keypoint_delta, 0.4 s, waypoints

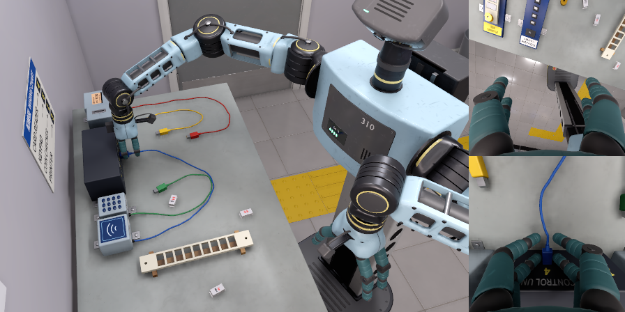R -326 930 883, -3 100 -1, 29 0 -96, 17, tips 19 -17 131, 19 16 131, -19 17 131, -19 -17 131. L 206 689 373, 0 100 0, -55 0 83, 112, tips 19 66 131, 19 -66 131, -19 -66 131, -19 66 131. Base. Camera 983, 0 74 68, 100 0 0

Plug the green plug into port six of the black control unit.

R542469464500499509505499492t500495499i500504500m500504499r500496500 L501500500500500499500500499 B500500500
